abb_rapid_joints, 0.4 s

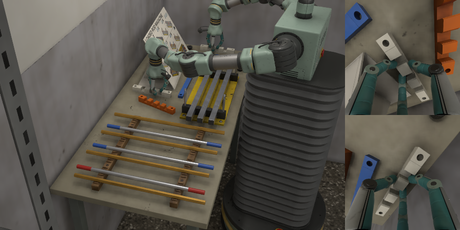R joints 89 50 -117 67 -101 76 -106, 555 -445 9, 0 0 -100, 16 -99 0, 28, tips 0 -23 147, 19 12 146, -17 11 147. L joints 73 10 -78 46 -140 102 100, 639 112 9, 0 0 -100, -12 99 0, 28, tips 0 23 146, 18 -12 147, -19 -12 146. Torso joints 389. Base. Camera -200 1649 1119, 36 -73 -58, -90 -44 0
T_ROB_R: MoveAbsJ [89.1,49.9,-116.9,66.9,-100.6,75.6,-105.8], vmax, fine, tool0;
T_ROB_R: g_MoveTo 27.5;
T_ROB_R: Set_thumb [0.0,-22.7,146.7];
T_ROB_R: Set_index [19.0,11.9,146.1];
T_ROB_R: Set_middle [-16.8,11.3,146.5];
T_ROB_L: MoveAbsJ [73.3,9.6,-77.7,45.7,-140.1,102.4,100.1], vmax, fine, tool0;
T_ROB_L: g_MoveTo 27.8;
T_ROB_L: Set_thumb [0.0,22.8,146.4];
T_ROB_L: Set_index [17.7,-11.5,146.6];
T_ROB_L: Set_middle [-18.5,-11.5,146.5];
Set_torso [389.1];
Set_base [0.0,0.0,0.0];

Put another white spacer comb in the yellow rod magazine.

T_ROB_R: MoveAbsJ [93.4,51.1,-117.6,70.3,-101.8,79.1,-105.2], vmax, fine, tool0;
T_ROB_R: g_MoveTo 12.4;
T_ROB_R: Set_thumb [0.0,-13.5,143.3];
T_ROB_R: Set_index [8.9,5.6,141.6];
T_ROB_R: Set_middle [-6.6,3.0,141.7];
T_ROB_L: MoveAbsJ [78.3,16.6,-80.4,58.3,-137.5,108.2,92.2], vmax, fine, tool0;
T_ROB_L: g_MoveTo 12.8;
T_ROB_L: Set_thumb [0.0,13.0,142.6];
T_ROB_L: Set_index [7.7,-3.5,141.6];
T_ROB_L: Set_middle [-8.4,-5.1,141.7];
Set_base [0.0,-0.1,0.0];
